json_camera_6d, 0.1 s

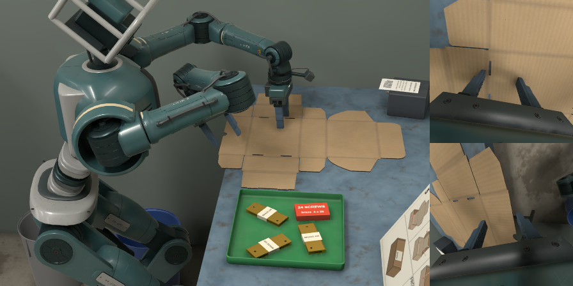R 31 -19 2030, 52 77 38, -85 39 37, 64. L 203 -74 2136, 11 87 49, -28 49 -82, 66. Base. Camera 1040, -4 -86 -51
{"right": {"position": [0.031, -0.019, 2.030], "rotation": [-0.138, 0.508, -0.850, -0.846, 0.386, 0.368], "gripper": 0.064}, "left": {"position": [0.203, -0.074, 2.136], "rotation": [0.953, 0.050, -0.298, -0.283, 0.494, -0.822], "gripper": 0.066}, "base": [0.000, 0.000, 0.000]}

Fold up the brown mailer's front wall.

{"right": {"position": [0.045, -0.001, 2.037], "rotation": [-0.138, 0.510, -0.849, -0.833, 0.404, 0.378], "gripper": 0.059}, "left": {"position": [0.204, -0.063, 2.147], "rotation": [0.955, 0.055, -0.293, -0.280, 0.500, -0.819], "gripper": 0.066}, "base": [0.000, 0.000, 0.000]}
